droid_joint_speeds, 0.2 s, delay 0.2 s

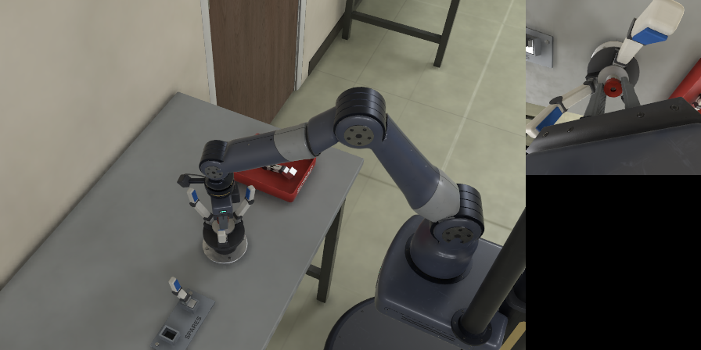R joints -19 47 68 0 65 163, 571 176 123, 0 0 -100, 59 -81 0, 29. Torso joints 542. Camera 91 885 1315, 29 -57 -77, -89 -46 0

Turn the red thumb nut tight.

[0.00, 0.00, 0.00, 0.00, 0.00, 0.01, 0.60, 0.000]
